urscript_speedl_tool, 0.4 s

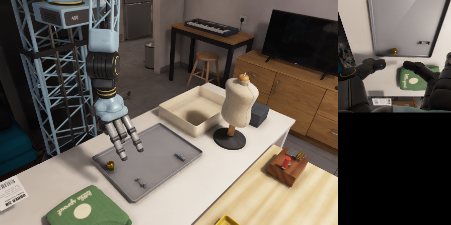R -179 564 674, 0 100 0, 68 0 -73, 40, tips 0 -33 158, 30 125 157, 0 30 160, -30 119 162. Camera 717, 2 55 83, 100 -4 0

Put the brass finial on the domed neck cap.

speedl(in_tool([-0.030, -0.002, 0.152, 0.01, 0.01, 0.32]), a=5)
rq_move(188)
set_thumb([0.000, 0.000, 0.000])
set_index([0.000, 0.000, 0.000])
set_middle([0.000, 0.000, 0.000])
set_ring([0.000, 0.000, 0.000])
